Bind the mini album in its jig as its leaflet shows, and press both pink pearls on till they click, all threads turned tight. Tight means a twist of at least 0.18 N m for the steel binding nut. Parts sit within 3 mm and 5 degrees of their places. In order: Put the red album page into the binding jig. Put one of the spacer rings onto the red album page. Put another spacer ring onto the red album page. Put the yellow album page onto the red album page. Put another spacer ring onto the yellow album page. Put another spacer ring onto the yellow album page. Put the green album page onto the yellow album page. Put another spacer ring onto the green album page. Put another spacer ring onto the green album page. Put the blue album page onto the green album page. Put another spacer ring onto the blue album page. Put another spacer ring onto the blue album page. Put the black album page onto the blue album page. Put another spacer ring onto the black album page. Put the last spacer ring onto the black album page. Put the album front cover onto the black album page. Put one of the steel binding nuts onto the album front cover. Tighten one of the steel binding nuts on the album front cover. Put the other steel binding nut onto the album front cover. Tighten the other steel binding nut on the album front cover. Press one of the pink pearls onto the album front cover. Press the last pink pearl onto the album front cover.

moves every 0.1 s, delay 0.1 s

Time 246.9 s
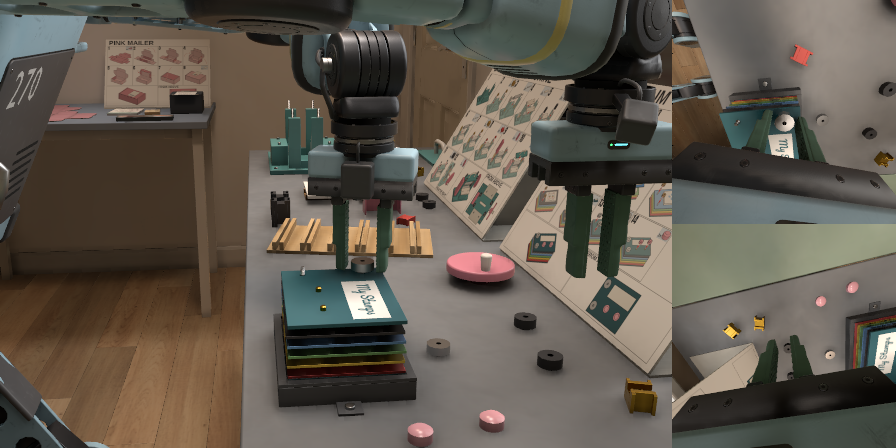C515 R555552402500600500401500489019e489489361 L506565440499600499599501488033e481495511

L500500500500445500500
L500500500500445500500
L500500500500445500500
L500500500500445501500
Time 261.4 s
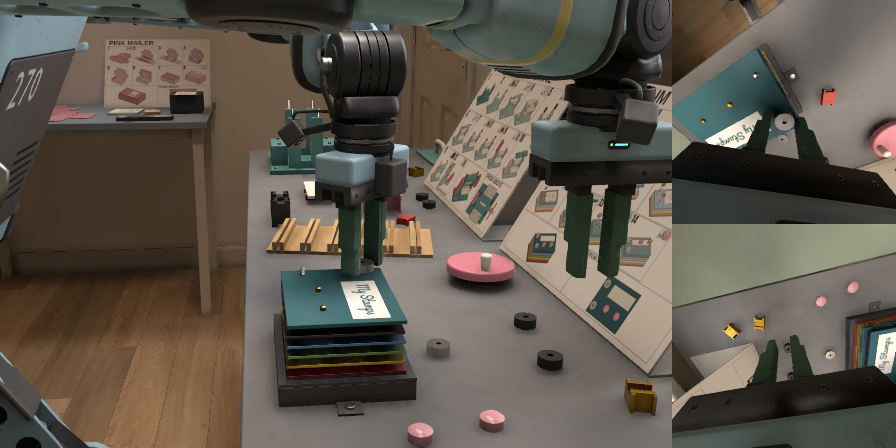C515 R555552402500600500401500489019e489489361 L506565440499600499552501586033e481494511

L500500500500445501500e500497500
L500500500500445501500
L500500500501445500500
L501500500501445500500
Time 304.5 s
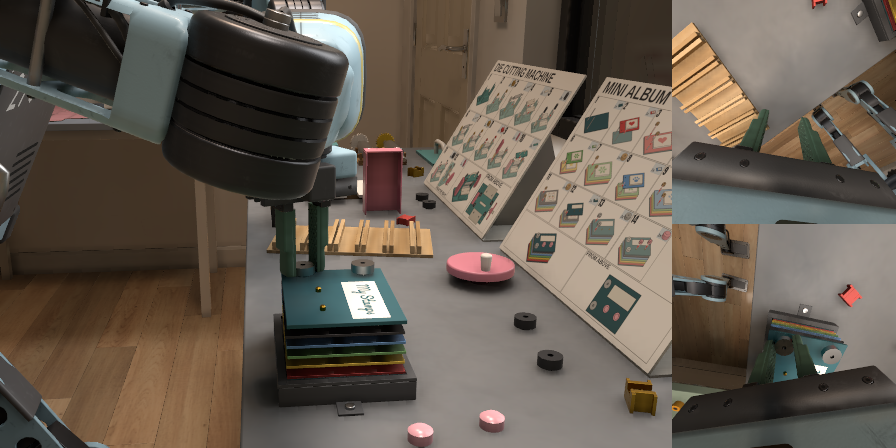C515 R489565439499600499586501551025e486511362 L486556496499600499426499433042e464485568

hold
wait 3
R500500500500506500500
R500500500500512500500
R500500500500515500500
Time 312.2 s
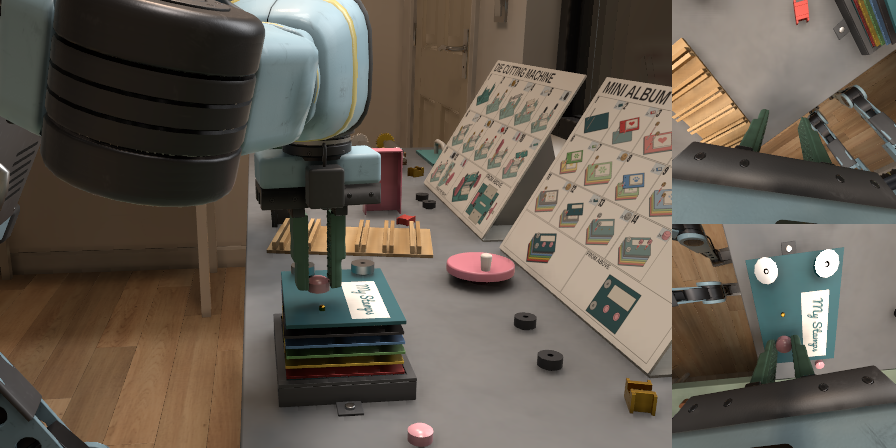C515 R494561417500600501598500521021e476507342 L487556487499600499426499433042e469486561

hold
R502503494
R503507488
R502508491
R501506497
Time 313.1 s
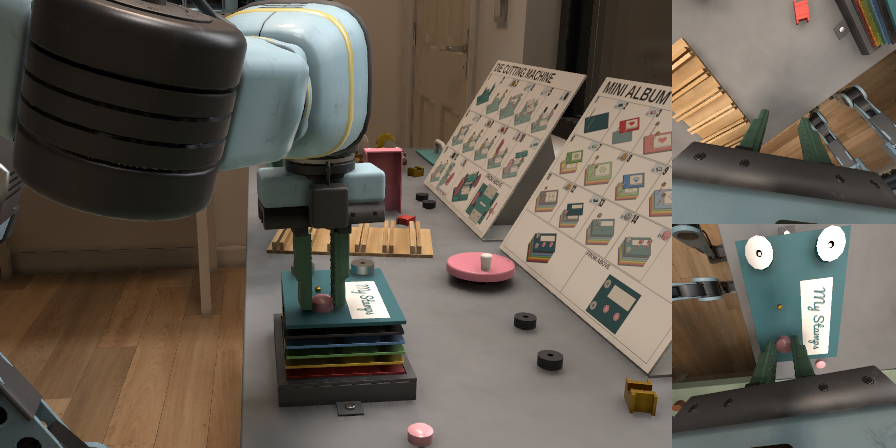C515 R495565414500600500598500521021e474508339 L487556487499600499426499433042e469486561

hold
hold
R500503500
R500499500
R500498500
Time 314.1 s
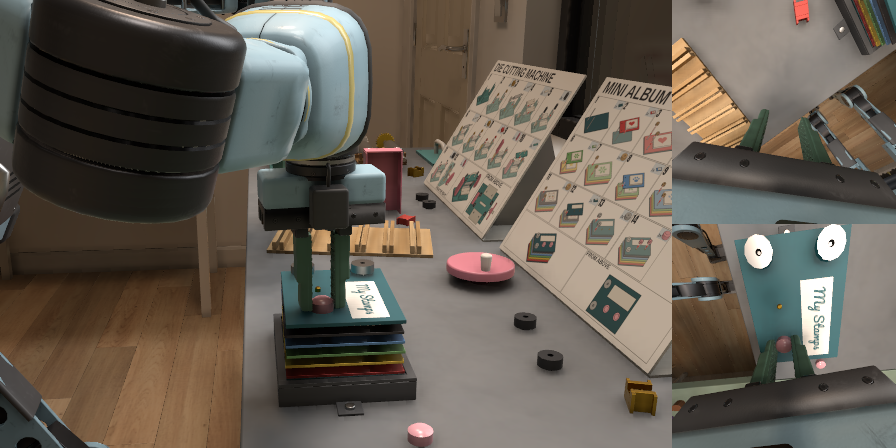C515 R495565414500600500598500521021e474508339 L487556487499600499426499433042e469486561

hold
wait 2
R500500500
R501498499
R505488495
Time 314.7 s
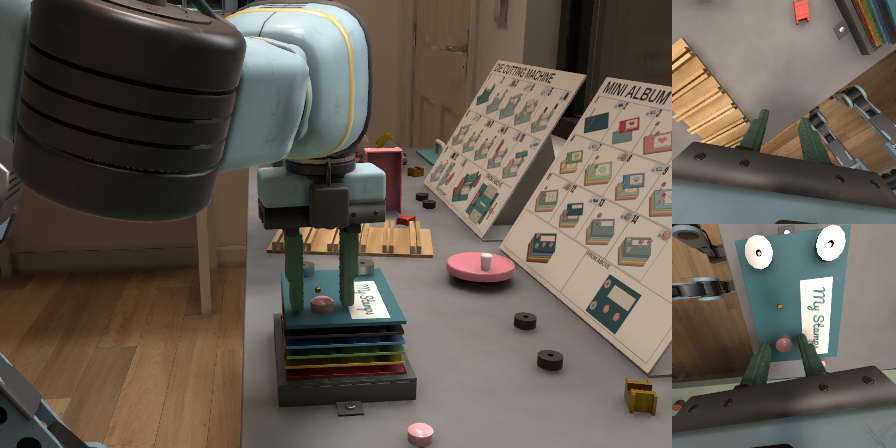C515 R495564414500600500598500521038e474508339 L487556487499600499426499433042e469486561

R511482488500501500500
R521496475
R530516463500502500500
R533525459
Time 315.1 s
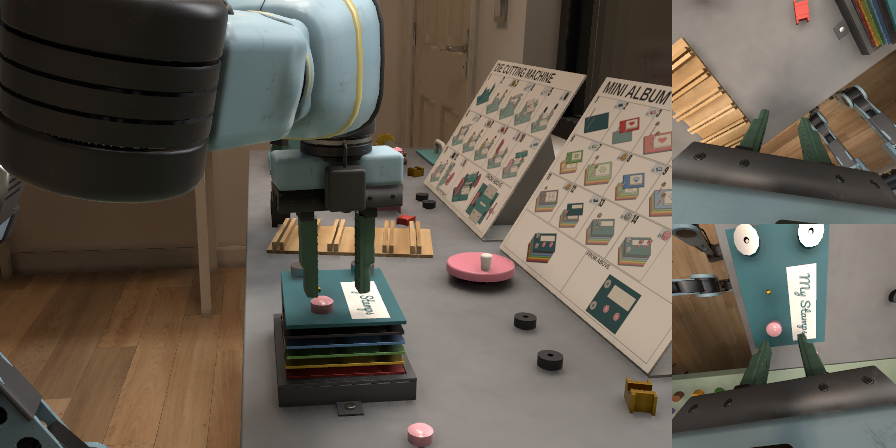C515 R500560408500600500598500521038e472505336 L487556487499600499426499433042e469486561

R532525461499502500500
R526520468e494499494
R518515478
R510507488
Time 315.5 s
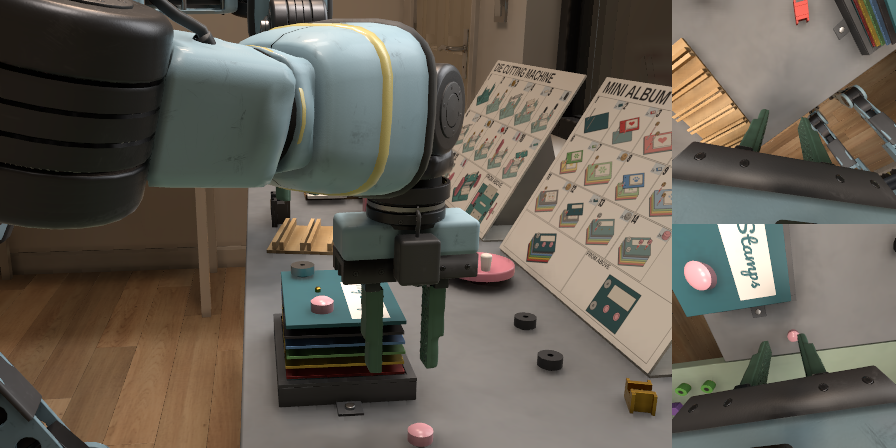C515 R513571392499600500598501518038e467506331 L487556487499600499426499433042e469486561

hold
hold
R500500501500501500500
hold
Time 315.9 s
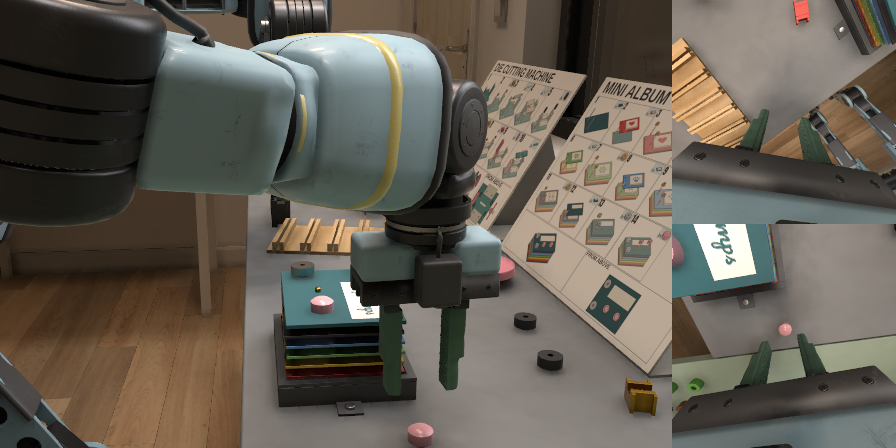C515 R516573389500600500598500518038e466506331 L487556487499600499426499433042e469486561

hold
R500514502
R501527503
R501529501
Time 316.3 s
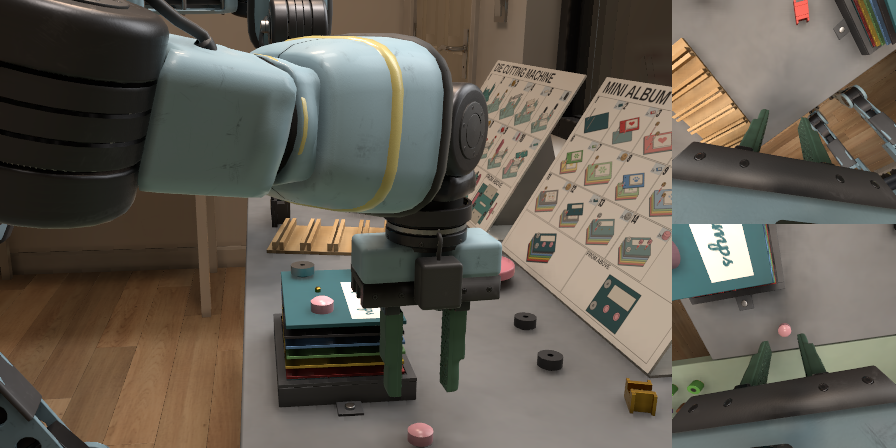C515 R516575389500600500599500517038e466507331 L487556487499600499426499433042e469486561

R501522500
R500513500500499499500
hold
hold
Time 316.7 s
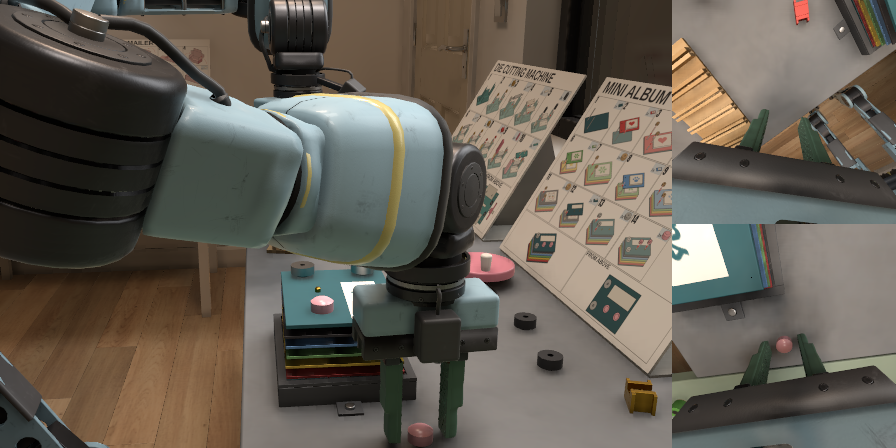C515 R516585389500600500599500517038e467512333 L487556487499600499426499433042e469486561

hold
hold
R500500500500500500462
hold
hold
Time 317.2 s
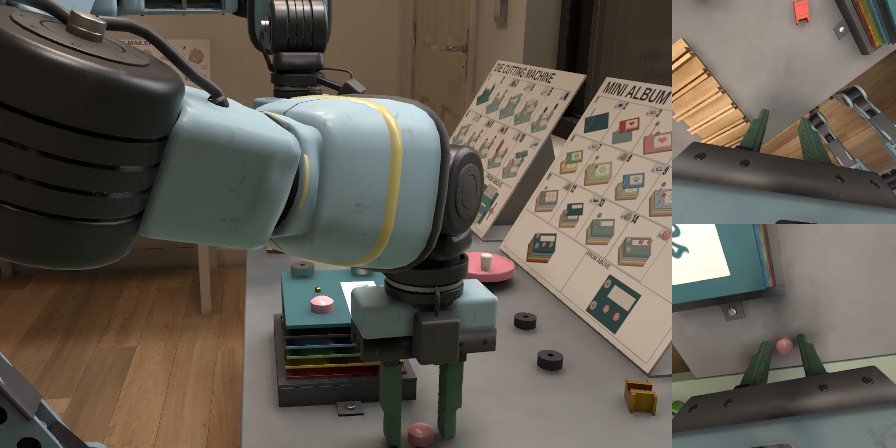C515 R516585389500600500598500518031e467511333 L487556487499600499426499433042e469486561

hold
hold
hold
R500484500
R500467501
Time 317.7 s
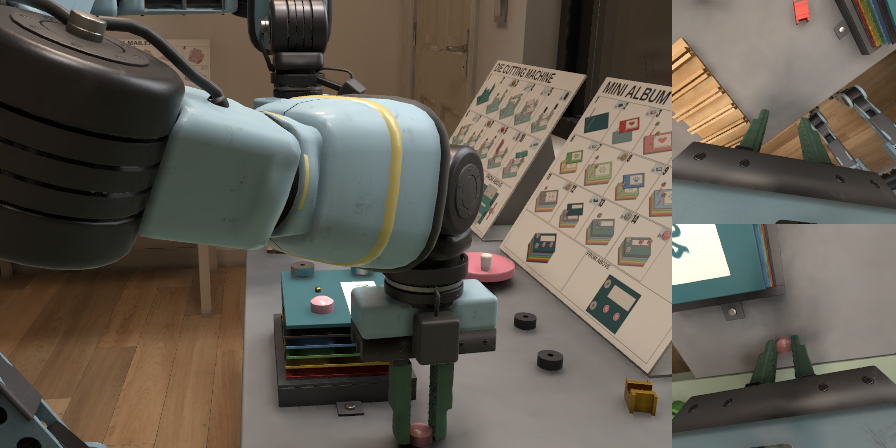C515 R516585389500600500598500518021e467511333 L487556487499600499426499433042e469486561

R496454507500497500500
R490452516500492501500e505481498
R481464530500484501500
R472480542500476501500
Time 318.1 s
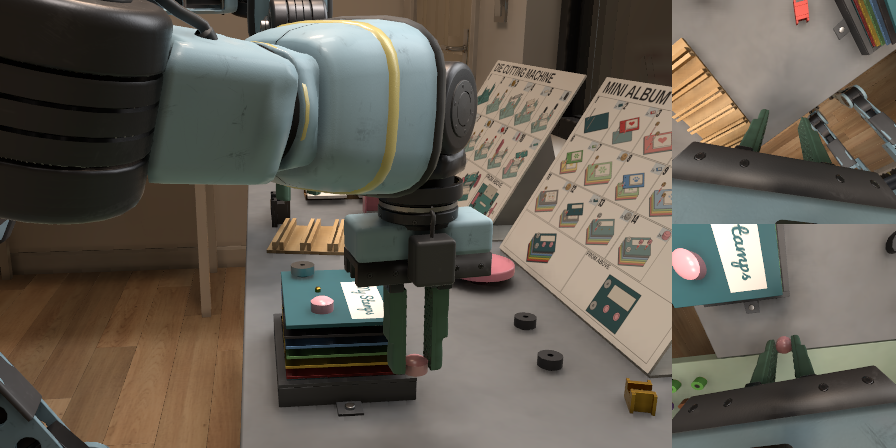C515 R514567393501600500597499523021e467505331 L487556487499600499426499433042e469486561

R468488549500472501500
R467491550500472501500
R467492550500472500500e523501530
R469493546500474500500
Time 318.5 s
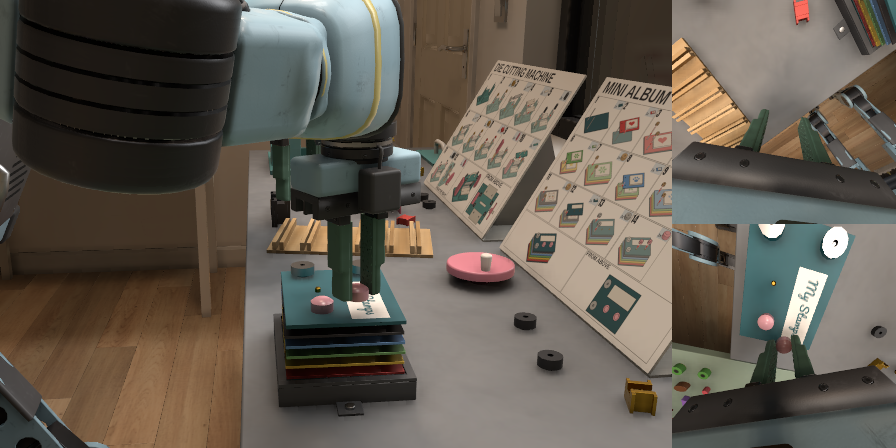C515 R501560413500600500581500559021e475505340 L487556487499600499426499433042e469486561

R478501534500481501500
R487509521500489501500
R494508509501495500500
hold
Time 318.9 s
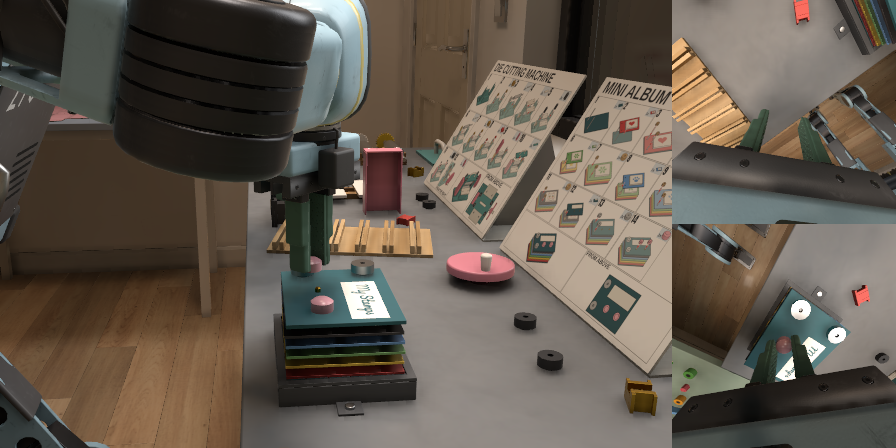C515 R491560428500600499560501580021e482507351 L487556487499600499426499433042e469486561

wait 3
R500500500
hold
hold
R505504496
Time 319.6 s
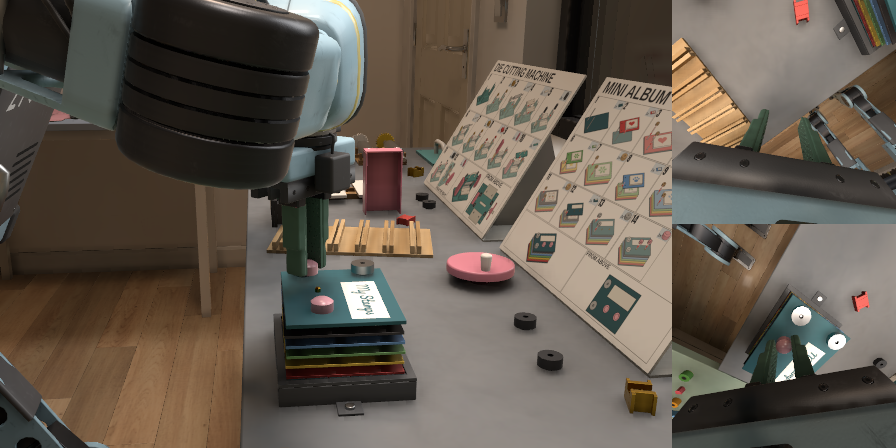C515 R491561428500600500559500580021e482507351 L487556487499600499426499433042e469486561

R509508493
R507509494
R503507498
R501505500
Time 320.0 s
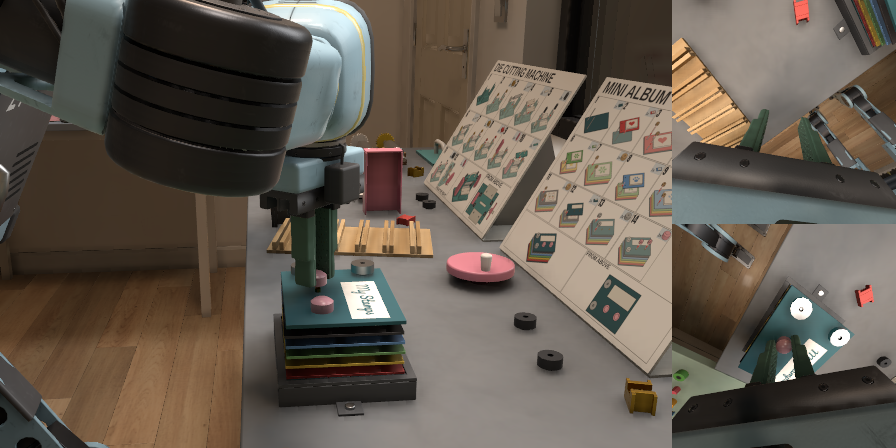C515 R493563426500600500559500580021e481508350 L487556487499600499426499433042e469486561

R500505500
R499506500
R499507500
R499508500
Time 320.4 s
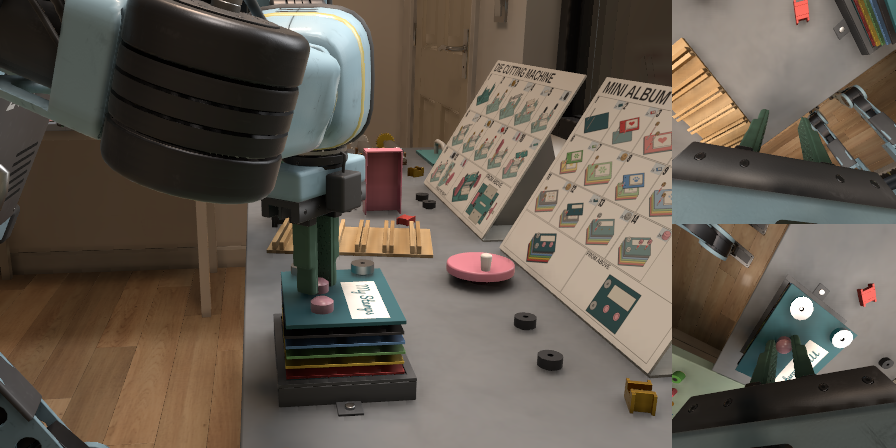C515 R494565426501600500559499580021e481509350 L486556487499600499426499433042e469486561

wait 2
R499503500
R499499500
R500498500
hold
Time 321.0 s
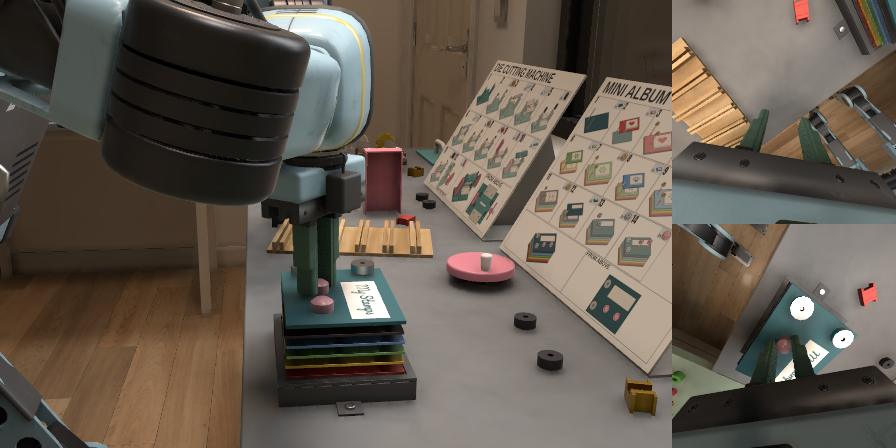C515 R494565426500600500559500580021e481509350 L487557487499600499426499433042e469486561

hold
hold
R500500500
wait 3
R500499500500500500517
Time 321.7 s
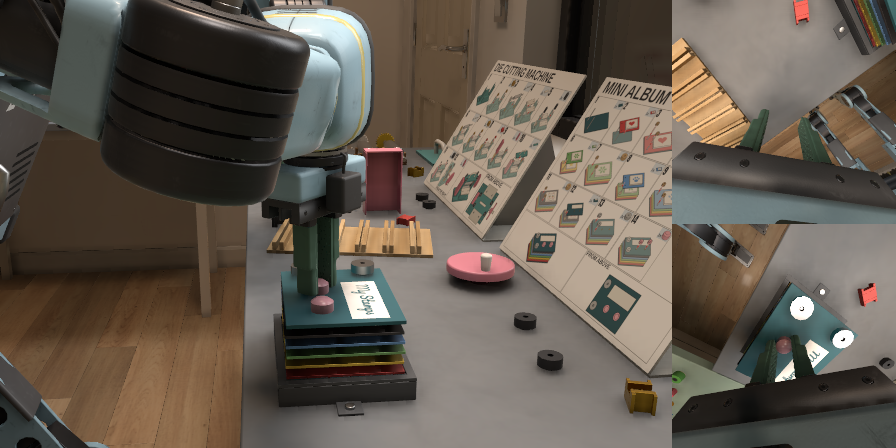C515 R494565426500600500559500580021e481509350 L487556487499600499426499433042e469486561

hold
hold
hold
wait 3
R500487499
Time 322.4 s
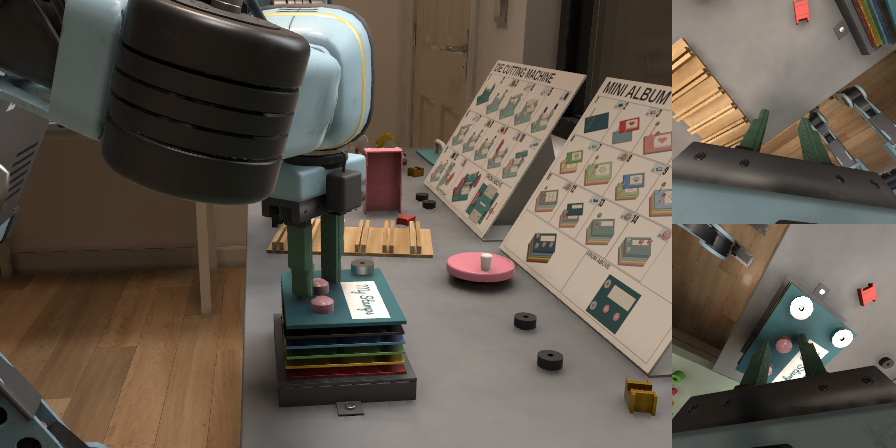C515 R494565426500600500559500580038e481509350 L487556487499600499426499433042e469486561

R500470498
R502459486
R503458471
R505464456
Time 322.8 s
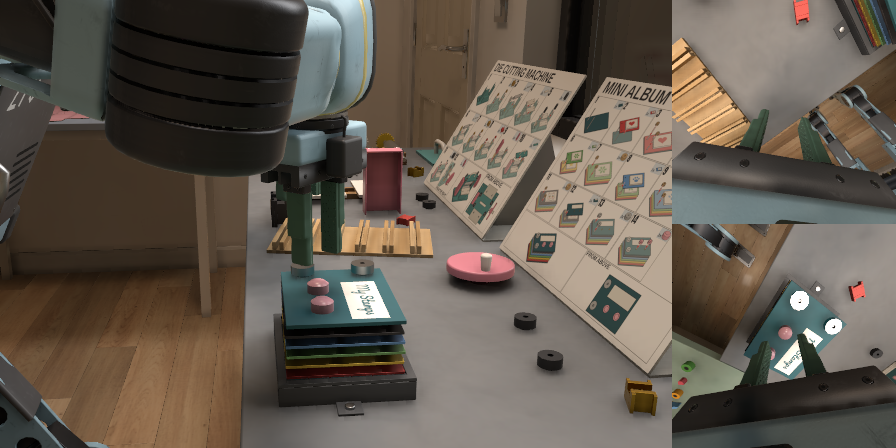C515 R494554424501600500559500581038e481504347 L487556487499600499426499433042e469486561

R506473446
R506478443
R506479445e464483465
R505483454499500501500
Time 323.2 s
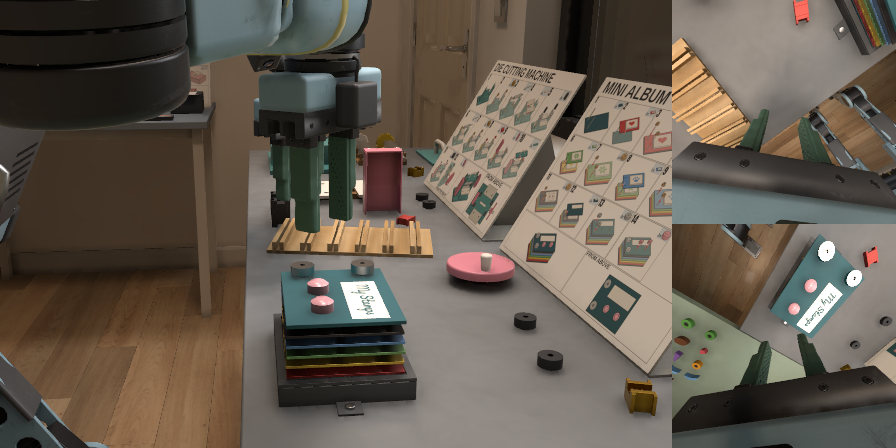C515 R496541402501600501559499581038e468496330 L487556487499600499426499433042e469486561

R504488466
R502493481
hold
R500500499500500500500
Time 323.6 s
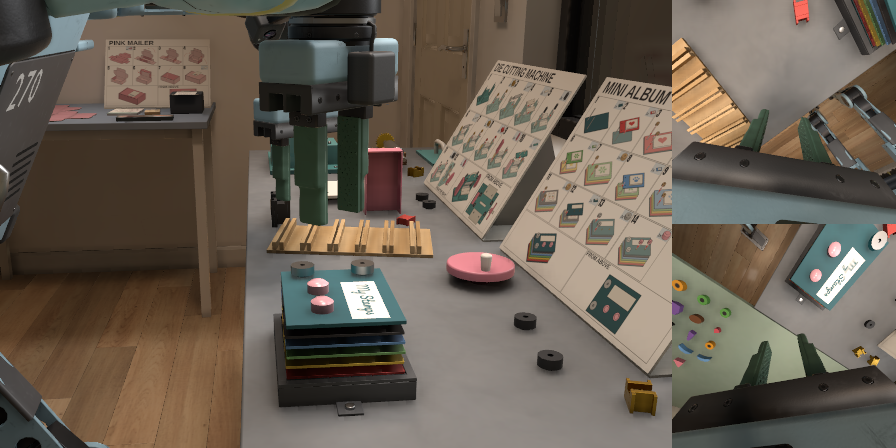C515 R498535387500600500559500581038e457492322 L487556487499600499426499433042e469486561

hold
hold
hold
hold
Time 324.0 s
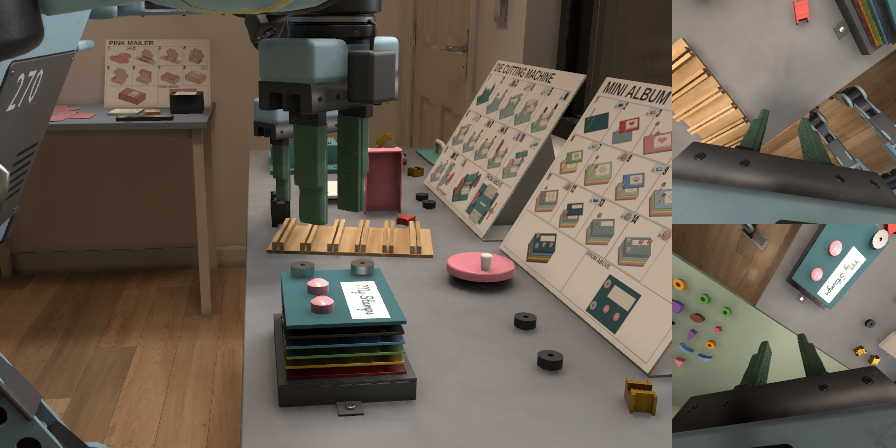C515 R498535386500600500559500581038e457492321 L487556487499600499426499433042e469486561

hold
hold
hold
hold
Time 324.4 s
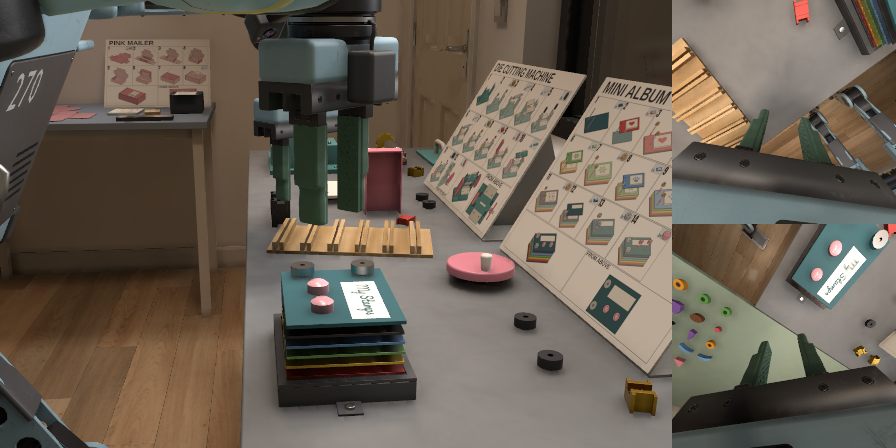C515 R498535386500600500559500581038e457492321 L487556487499600499426499433042e469486561

hold
hold
hold
hold
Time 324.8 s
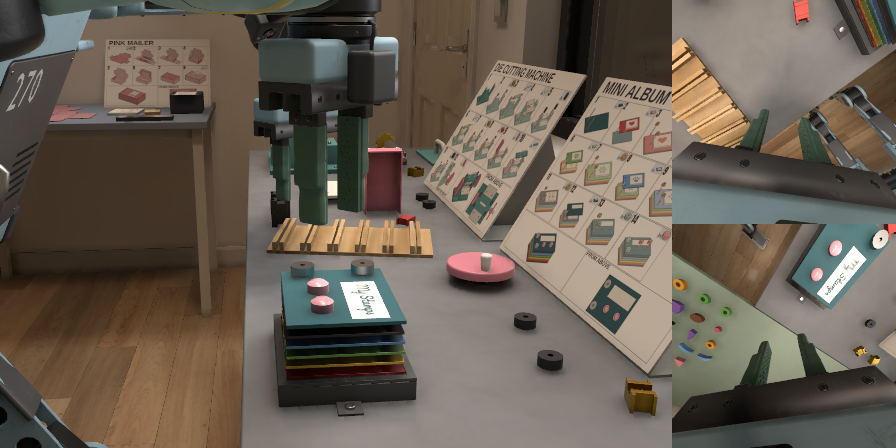C515 R498535386500600500559500581038e457492321 L487556487499600499426499433042e469486561

done
